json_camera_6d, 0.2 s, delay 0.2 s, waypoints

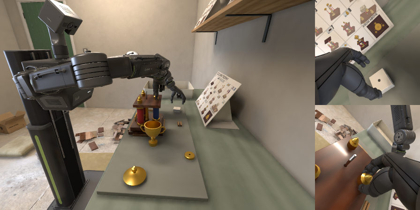R -6 -45 766, 0 93 36, -3 -36 93, 19, tips 12 24 104, 20 56 105, 5 55 105, -8 34 53, -18 33 48. L 140 -20 1005, -1 96 29, -97 -8 21, 63, tips 12 -1 105, 20 -77 105, 5 -77 106, -8 -34 56, -18 -33 50. Base. Camera 440, 0 -93 -37
{"right": {"position": [-0.006, -0.045, 0.766], "rotation": [-0.999, 0.014, -0.032, -0.034, -0.357, 0.934], "gripper": 0.019, "thumb": [0.012, 0.024, 0.104], "index": [0.020, 0.056, 0.105], "middle": [0.005, 0.055, 0.105], "ring": [-0.008, 0.034, 0.053], "little": [-0.018, 0.033, 0.048]}, "left": {"position": [0.140, -0.020, 1.005], "rotation": [-0.226, 0.284, -0.932, -0.974, -0.080, 0.212], "gripper": 0.063, "thumb": [0.012, -0.001, 0.105], "index": [0.020, -0.077, 0.105], "middle": [0.005, -0.077, 0.106], "ring": [-0.008, -0.034, 0.056], "little": [-0.018, -0.033, 0.050]}, "base": [0.000, 0.000, 0.000]}

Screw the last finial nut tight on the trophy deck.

{"right": {"position": [-0.006, -0.047, 0.766], "rotation": [-0.543, -0.315, 0.778, 0.840, -0.197, 0.506], "gripper": 0.004, "thumb": [0.014, 0.040, 0.098], "index": [0.018, 0.047, 0.102], "middle": [0.004, 0.048, 0.102], "ring": [-0.008, 0.034, 0.051], "little": [-0.018, 0.033, 0.045]}, "left": {"position": [0.140, -0.020, 1.006], "rotation": [-0.232, 0.281, -0.931, -0.973, -0.078, 0.218], "gripper": 0.063, "thumb": [0.013, -0.002, 0.105], "index": [0.020, -0.077, 0.105], "middle": [0.005, -0.077, 0.106], "ring": [-0.008, -0.034, 0.055], "little": [-0.017, -0.033, 0.050]}, "base": [0.001, -0.001, -0.001]}
